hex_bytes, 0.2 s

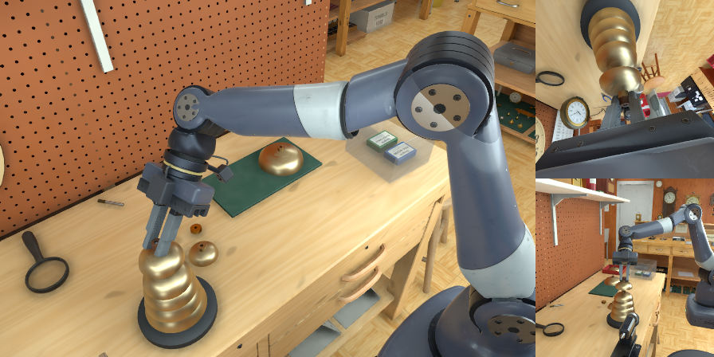R -189 508 406, -37 77 -52, 83 1 -56, 17. Base. Camera 715, -2 67 74, 100 2 0

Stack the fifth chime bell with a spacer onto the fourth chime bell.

81D800824800800800FFF800800800
